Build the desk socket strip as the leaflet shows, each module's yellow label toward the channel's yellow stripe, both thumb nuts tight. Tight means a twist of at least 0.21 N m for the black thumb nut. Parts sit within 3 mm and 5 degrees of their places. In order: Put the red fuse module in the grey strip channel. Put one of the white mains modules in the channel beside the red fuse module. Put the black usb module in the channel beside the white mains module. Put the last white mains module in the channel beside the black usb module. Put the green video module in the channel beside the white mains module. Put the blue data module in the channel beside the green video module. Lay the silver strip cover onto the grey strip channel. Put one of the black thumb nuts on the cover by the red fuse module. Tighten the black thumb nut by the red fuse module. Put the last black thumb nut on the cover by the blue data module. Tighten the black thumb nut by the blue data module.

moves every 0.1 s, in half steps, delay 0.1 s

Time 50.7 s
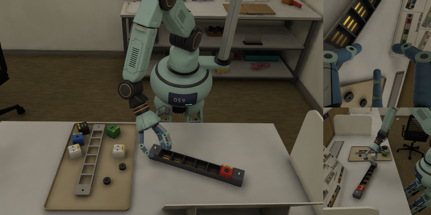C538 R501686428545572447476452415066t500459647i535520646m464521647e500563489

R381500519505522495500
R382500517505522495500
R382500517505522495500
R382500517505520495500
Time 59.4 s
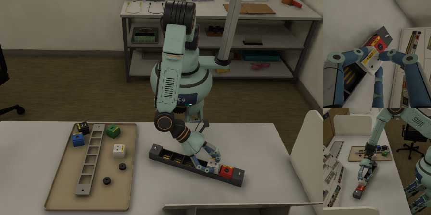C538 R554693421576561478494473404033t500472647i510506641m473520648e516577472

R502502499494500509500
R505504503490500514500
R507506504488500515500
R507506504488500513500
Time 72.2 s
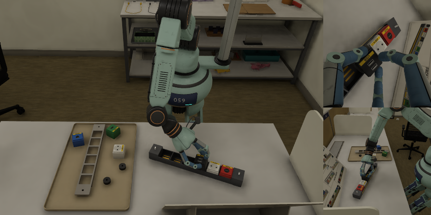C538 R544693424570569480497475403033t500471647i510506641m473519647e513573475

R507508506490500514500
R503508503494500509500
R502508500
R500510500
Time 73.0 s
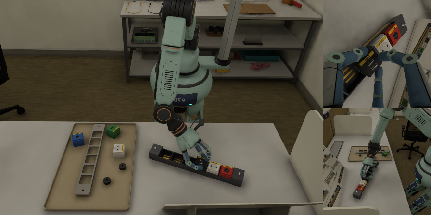C538 R546697425563573475500468405033t500471647i510506641m473519647e516572475

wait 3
Rt500510497m509488496
Rt500503499m502496499
Rt500499500i501501500m499501500
Rt500496500i503502500m497501500
Rt500495500i507504501m496502500
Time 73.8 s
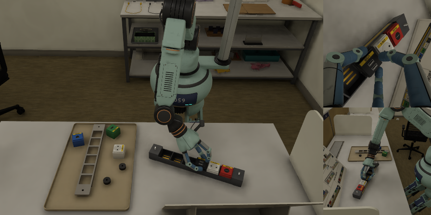C538 R546699425563573475500468405034t500470647i510506641m472521647e516573475

Rt500487499i520511504m488504499
Rt500490499i520511504m490502499
Rt500495500i516509504m496499500
Ri509505502m501497500
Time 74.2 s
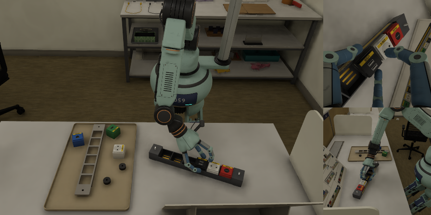C538 R546699425563573475500468405060t500459647i526515644m463524647e516573475

Rt500501500i505503501
R498496500
R496478501
R485460502500502500500
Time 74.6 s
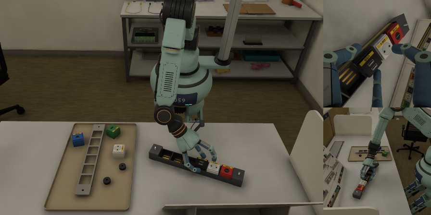C538 R546698425563573475500468405066t500459647i535520646m464521647e516573475

R458448510500512500500
R428446516500526500500
R402462520500536500500
R387482522500544500500
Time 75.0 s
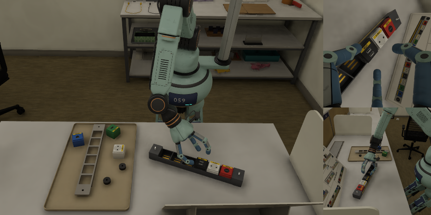C538 R534687427559573466487467406066t500459647i535520646m464521647e511563485

R382494523500552500500
R384498526500554500500
R384500526500556502500
R382500525500558502500
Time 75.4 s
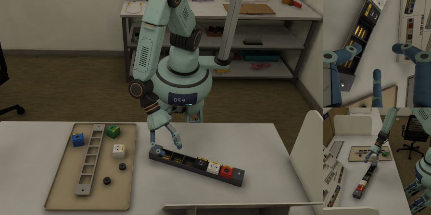C538 R512686431545573449457467416066t500459647i535520646m464521647e504560490

R384502524500558502500
R385502522500556502500
R387502522500550502500
R394506520500544502500
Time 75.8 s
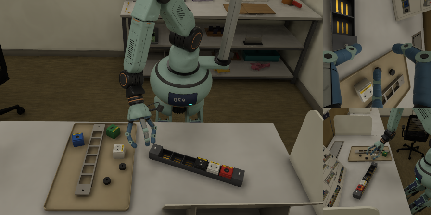C538 R485686436520573435427467441066t500459647i535520646m464521647e497559496

R409512516500534502500
R431516511500524502500
R452520508500514502500
R474520506502506500500
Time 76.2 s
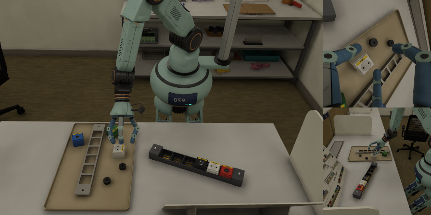C538 R465688440502573431414466462066t500459647i535520646m464521647e490561497

R489514501
hold
hold
R500502500
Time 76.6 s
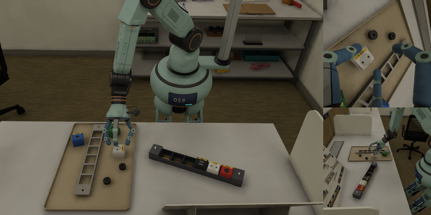C538 R462691441500573432413466464066t500459647i535520646m464521647e488563497

R500512500
R500526498
R502532499498502500500
R502532500t500506500i495498501m505497500
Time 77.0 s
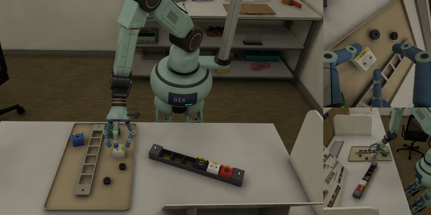C538 R462695441500573432413466464066t500459647i535520646m464521647e487565495

R500526502t500512500i490495501m511494500
R500516500t500512500i490494500m511494500
R500510500t500512500i489493500m511494500
Rt500499500i489493500m499499500
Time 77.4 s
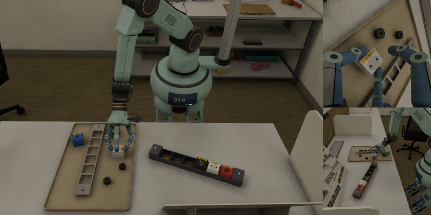C538 R462699441500573431413466465045t500470647i525514647m473519648e484570492

Ri489494500
Rt500506498i497499498m506492497
Rt500513496i495497495m513490495
Rt500516495i493496494m517488494
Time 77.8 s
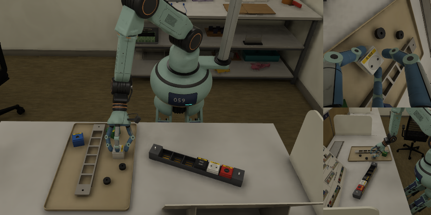C538 R462700441500573432413466464038t500470647i516509645m473519647e484570492

hold
Rm514485494
Ri499499500m511483494
hold
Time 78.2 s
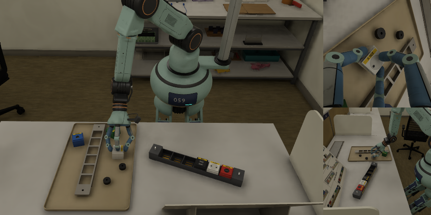C538 R462700441500573431413466464032t500471647i510506641m477521647e484570492

hold
R502478499
R509454498500498500500
R530434495500484500500m510482494
R556428492499468498500
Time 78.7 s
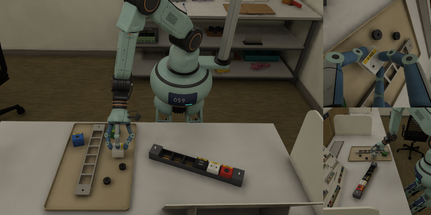C538 R463693440501573431414466463032t500471647i510506641m477521647e488563496

R583442484498454493500
R604466481496444491500
R618484477497434489500m510481494
R622496476499430489500
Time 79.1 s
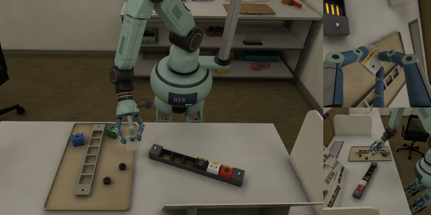C538 R480683438523571434427468440032t500471647i510506641m476521647e494559498

R620502477499430489500
R622502476501430488500
R620504475503434488500
R616506476502440490500
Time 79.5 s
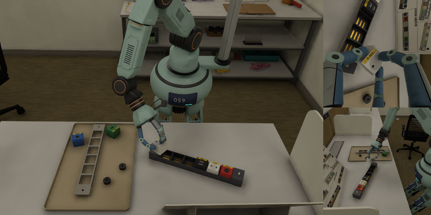C538 R506682433558568454463472412032t500471647i510506641m475520647e498563491

R600510480502454492500
R578514485501468494500
R552520491501480496500
R530524495
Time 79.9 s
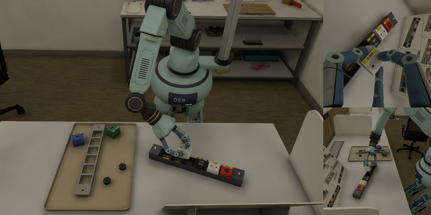C538 R528684429573565479494474404032t500471647i510506641m475520647e505569481

R513514497m510481494
hold
hold
hold
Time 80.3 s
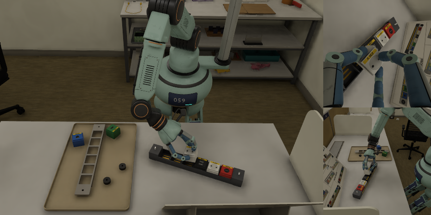C538 R532687429574564481498475403033t500471647i510506641m474520647e506572479

R500504500504504501500
R500510502508508502500
R501510502508508502500
R502510500
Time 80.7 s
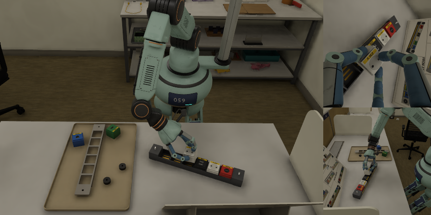C538 R532688429573566481494478403033t500471647i510506641m474519647e506572479

R500512500502502500500
R500512500
R500510500
R500510500
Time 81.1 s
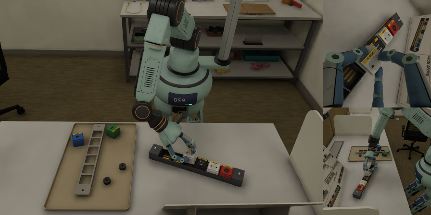C538 R532691429573566481493480402033t500471647i510506641m474519647e506573478

R500512500
R500512500
R498510500
R496506501
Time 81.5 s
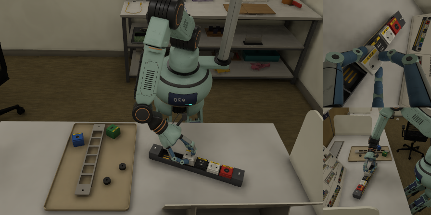C538 R532693429573566481493480402033t500471647i510506641m474519647e505575476

R493502502
R494502499500500502500
R499502498497500505500
R504502501493500511500
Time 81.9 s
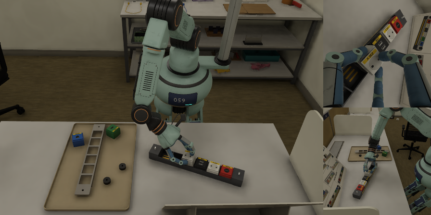C538 R531694429572567481493479402033t500471647i510506641m474519647e505575476

R505504503488500513500
R507506504488500515500
R507508504490500516500
R503508503
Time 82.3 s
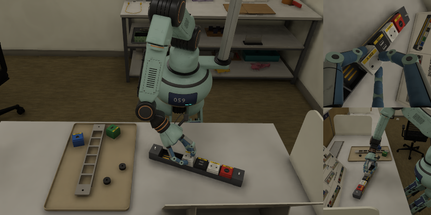C538 R532695430566571476496472404033t500471647i510506641m474519647e507572478

R502508500497500503500
R500510500
R500512500
R502512500
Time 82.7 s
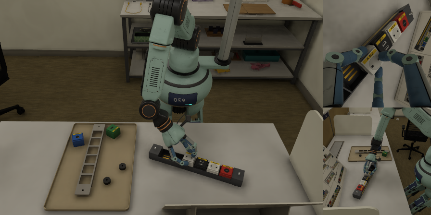C538 R533697430563573474497469405033t500471647i510506641m474519647e509572478

R502510500
R502510500
hold
hold
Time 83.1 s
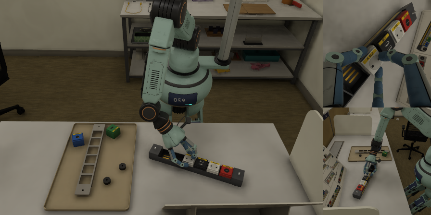C538 R533699430563573474497468405033t500471647i510506641m474519647e508574476

Rt501513496m510483495
Rt500506498m506493498
Rt500499500m500500501
Rt500498500i502501500m498501500
Rt500496500i504502501m495501500
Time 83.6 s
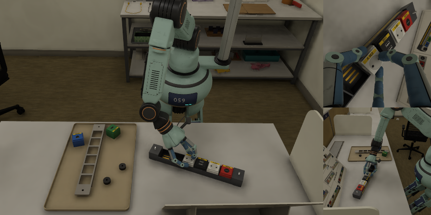C538 R533699430563573474497468405033t500470647i510506641m475521647e508574476

R500502500t500489500i518510503m489503499
Rt500488499i520512504m487503499
Rt500494499i518511503m492501499
Rt500499500i511507502m499498500
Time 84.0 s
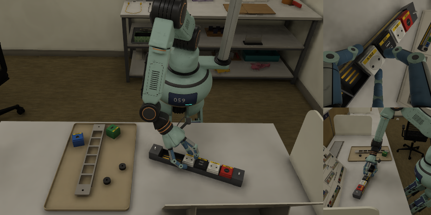C538 R533700430563573474497469405057t500460647i524513644m465523647e508574476

Rm502497500
hold
R498488500i502501500
R496468501
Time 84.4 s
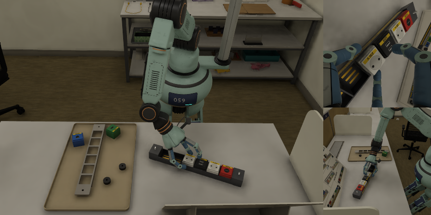C538 R533700430563573474497469405066t500459647i534520646m464521646e508573477

R476450506500510500500
R448440511500524500500
R419450518500538500500
R399470523501550502500
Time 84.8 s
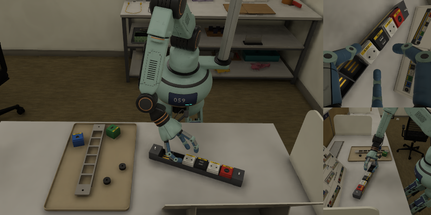C538 R527690431560573468489469406067t500459647i535521646m464521646e507566483

R390486525501558502500
R387494529501564502500
R390500534501568502500
R397500539501570502500
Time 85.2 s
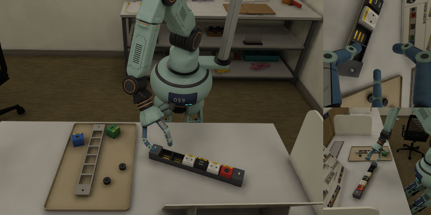C538 R504686436541574447451469418067t500459647i535520646m464521646e501559493

R401500547503570505500
R405500554503570505500
R405502562503572503500
R408500569504570501500
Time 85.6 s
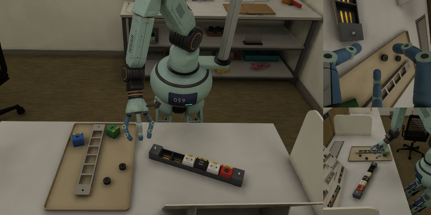C538 R481686445509575435418469453066t500459647i536520646m464521646e498556499

R411502574504566501500
R417504574503558503500
R427508566503548503500
R439514552502536500500
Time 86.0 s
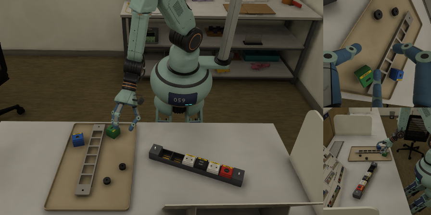C538 R459686463475577441405469500066t500459647i536520646m464521646e494554505

R456520536502524500500
R474522522501512502500
R487518511
R495508503500502500500
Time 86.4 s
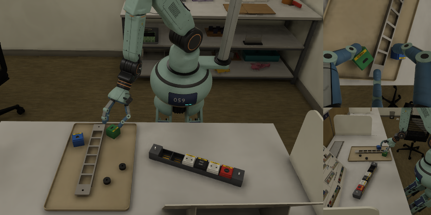C538 R451690470467577446406469513066t500459647i536520646m464521646e489556505

hold
hold
R500502500
R502512500
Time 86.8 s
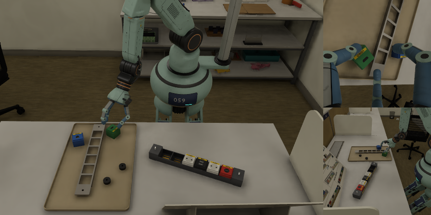C538 R450691470466577446406469514066t500459647i536520646m464521646e488557504

R502524499
R502530499
R502530499t500506500i495497500m505497500
R502524500t500512500i490494500m510494500
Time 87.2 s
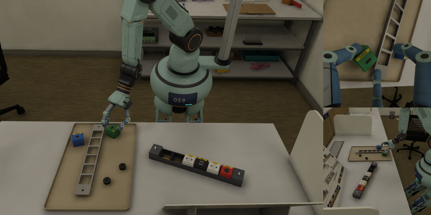C538 R450695470466577447406469514066t500459647i536520646m464521646e485561502

R502518500t500512500i490494500m510494500
Rt500513500i490494500m510494500
R500504500t500499500i490494501m499500500
Rt500498499i490494500
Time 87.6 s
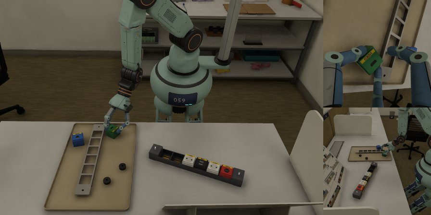C538 R451699470466577447406469514045t500470648i524514646m472519647e483564499

Rt500506498i499500499m503495498
Rt500512497i497498497m509492497
Rt500515496i493496495m515490495
Rt500514496i491495495m517488494
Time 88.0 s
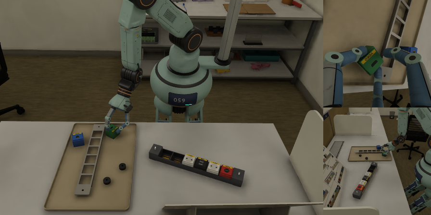C538 R451699470466578447406469514041t500471647i519511646m472519647e483565499

Rm516486494
Rm513484495
Ri499500500m511483495
hold
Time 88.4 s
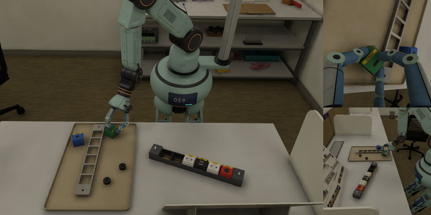C538 R451699470466577447406469514032t500472647i510506641m476522646e483565499

Rt500513495m510482494
R500496500
R502476499
R510454494500496500500
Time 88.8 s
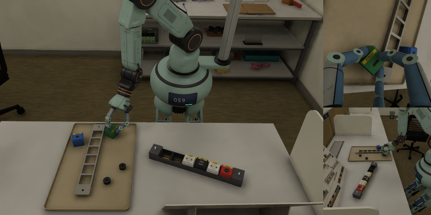C538 R451699470466577446406469514032t500472647i510506641m476521647e483564499

R531434483498478500500
R555428471496456499500m510481494
R578444460497438497500
R593470452495428495500
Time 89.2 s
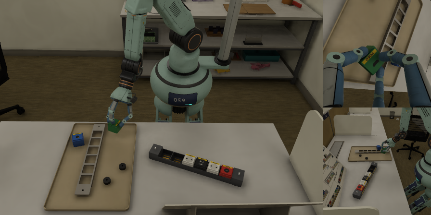C538 R460685465479576439405469493032t500472647i510506641m475521647e494552508

R594490448496426493500
R592498447496422493500
R587502450496422491500
R587502452498422491500
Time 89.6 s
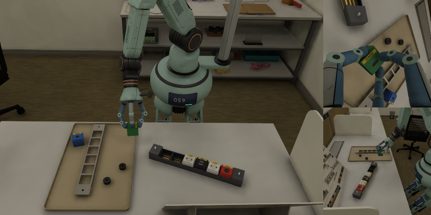C538 R481682454518575436421471445032t500471647i510506641m475520647e495554504

R587502450498424491500
R592502447499424489500
R597502443501424490500
R597506443502428492500
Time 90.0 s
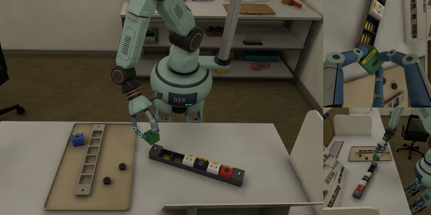C538 R498682445550572452455474414033t500471647i510506641m475520647e496558497

R588510448501442494500
R575516457501456494500
R553520472501474496500m510481494
R529522483500488498500
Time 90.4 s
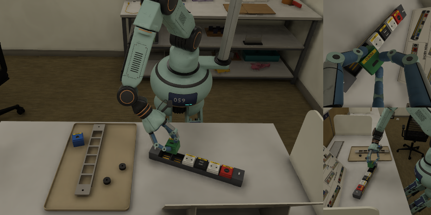C538 R518684435569570480496477403033t500471647i510506641m475520647e501567485

R512514493
hold
hold
hold
